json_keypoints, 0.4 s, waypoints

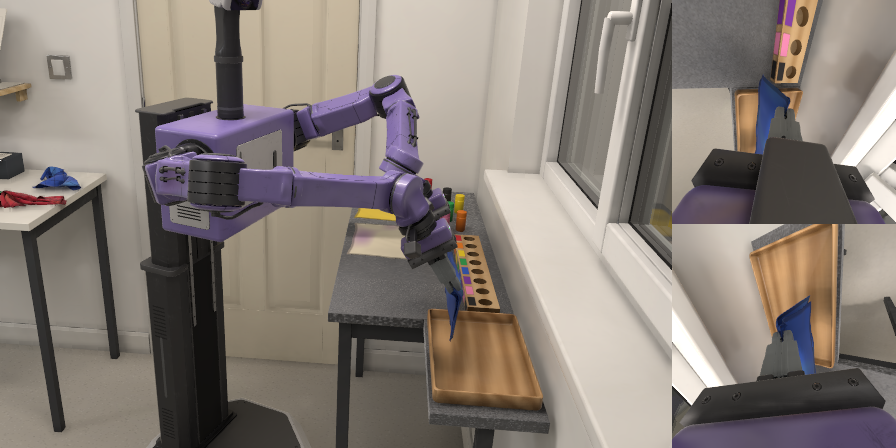R 641 -140 975, 50 18 -85, -80 -28 -53, 3. L 576 42 973, 49 18 -85, 81 28 52, 2. Base. Camera 900 -1240 1515, -39 85 -36, 90 43 2
{"right": {"points": [580.9, -161.2, 1076.2, 650.5, -137.0, 980.8, 632.3, -143.3, 968.6]}, "left": {"points": [516.7, 21.3, 1075.6, 584.6, 45.6, 979.1, 566.7, 39.4, 967.5]}, "base": [0.0, 0.0, 0.000]}

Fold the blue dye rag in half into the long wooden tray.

{"right": {"points": [638.4, -196.3, 1053.7, 721.9, -167.6, 971.9, 707.7, -172.7, 958.1]}, "left": {"points": [576.0, -13.8, 1052.7, 658.3, 15.6, 969.9, 644.2, 10.7, 956.5]}, "base": [0.2, 0.0, 0.000]}
